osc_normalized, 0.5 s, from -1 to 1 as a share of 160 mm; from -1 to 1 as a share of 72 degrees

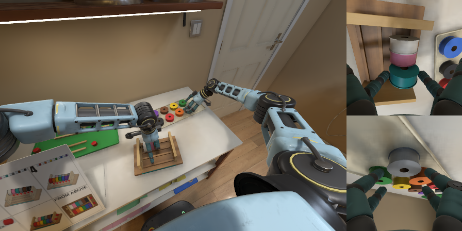R 610 -362 829, 36 50 -79, -81 59 0, 67, tips 18 -42 131, 19 42 131, -19 42 131, -19 -42 131. L 429 -61 865, 14 -2 -99, 98 -11 14, 112, tips 19 92 116, 19 -95 112, -19 -35 131, -19 34 131. Base. Camera 127 -35 1362, 61 -28 -74, -41 -91 0

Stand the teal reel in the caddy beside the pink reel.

[0.000, 0.002, -0.023, 0.003, 0.001, 0.001, -0.22, 0.000, 0.000, 0.000, 0.000, 0.000, 0.000, 0.000, 0.000, 0.000, 0.000, 0.000, 0.000, 0.018, 0.117, -0.084, 0.000, 0.000, 0.000, -1.00, 0.000, 0.000, 0.000, 0.000, 0.000, 0.000, 0.000, 0.000, 0.000, 0.000, 0.000, 0.000, 0.000, 0.000, 0.000]
